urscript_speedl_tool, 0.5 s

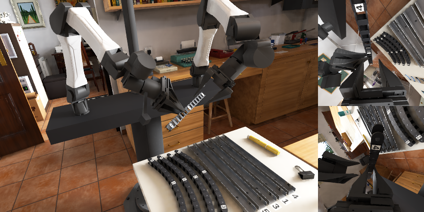R 44 278 545, 82 54 19, -57 73 37, 14. L 115 251 568, -75 62 -22, 65 65 -40, 42. Camera 1206, -4 42 91, 100 9 0

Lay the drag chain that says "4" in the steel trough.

speedl(in_tool([0.000, 0.000, 0.000, 0.00, 0.00, 0.00]), a=5) # right
rq_move(242) # right
speedl(in_tool([-0.004, -0.005, 0.004, 0.00, -0.02, 0.01]), a=5) # left
rq_move(122) # left
